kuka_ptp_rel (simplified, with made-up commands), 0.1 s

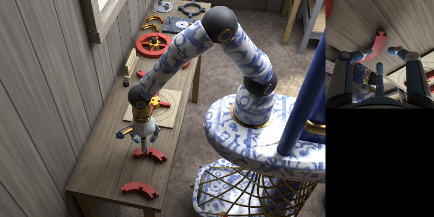R joints -40 29 -13 114 9 39 95, 426 203 58, 0 -1 -100, 29 -96 1, 43, tips 0 -30 147, 26 15 147, -26 15 146. Torso joints 524. Base. Camera 173 880 1047, 17 -65 -74, -97 -24 -2

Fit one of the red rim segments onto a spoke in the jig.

PTP_REL {A1 -0.15, A2 0.22, A3 0.12, A4 0.09, A5 -0.02, A6 -0.53, A7 -0.12}
GRIP(43.6)
